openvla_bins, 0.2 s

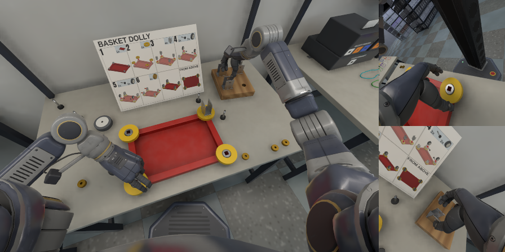R 173 -236 698, 0 54 84, -36 -79 50, 47, tips 15 16 125, 24 78 126, 6 79 126, -10 40 67, -21 40 59. L -182 171 505, 0 55 83, -90 -37 24, 89, tips 15 5 124, 24 -99 126, 7 -99 126, -10 -40 66, -21 -39 59. Base. Head 0 57. Camera 598, 0 -54 -84

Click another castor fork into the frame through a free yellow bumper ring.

133 125 139 127 140 147 126 128 128 128 128 128 128 128 128 128 128 128 128 128 128 128 128 128 128 128 128 128 236 128 128 128 128 128 128 128 128 128 128 128 128 128 128 128 128 128 128 128 128
